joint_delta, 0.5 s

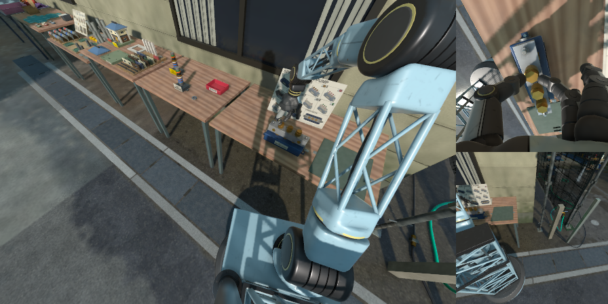R joints 4 32 12 97 -8 51 54, 740 57 994, 0 0 -100, 74 -68 0, 22, tips 0 -24 175, 30 100 174, 0 22 178, -30 98 175. Torso joints 485. Base. Camera 11 220 1626, 56 13 -82, 23 -97 0

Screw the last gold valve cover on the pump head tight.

R508418505507522573485537t500481501i500523485m500518500r500523485 B500500500
